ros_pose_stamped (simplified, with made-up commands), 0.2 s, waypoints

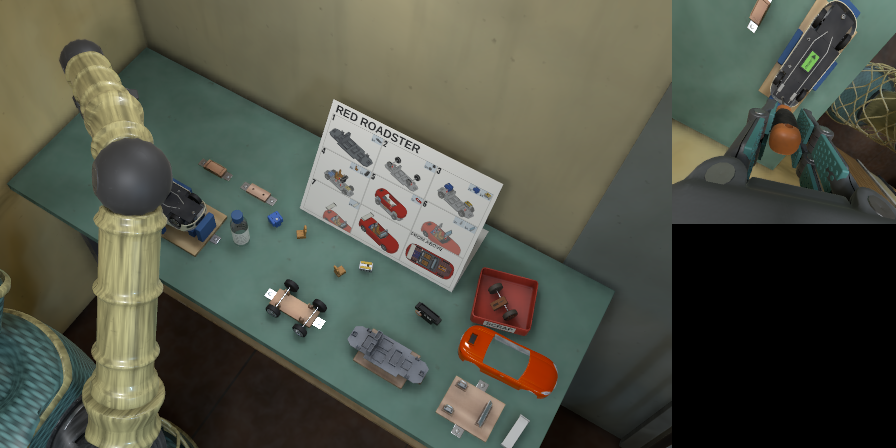R 631 210 1000, -1 -1 -100, -97 -25 2, 28. Camera -39 -687 2355, 45 22 -87, 47 -88 1
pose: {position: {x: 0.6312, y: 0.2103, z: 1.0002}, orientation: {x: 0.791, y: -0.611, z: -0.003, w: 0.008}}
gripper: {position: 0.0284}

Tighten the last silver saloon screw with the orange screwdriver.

pose: {position: {x: 0.6313, y: 0.2099, z: 0.9980}, orientation: {x: 0.792, y: -0.610, z: -0.004, w: 0.007}}
gripper: {position: 0.0193}
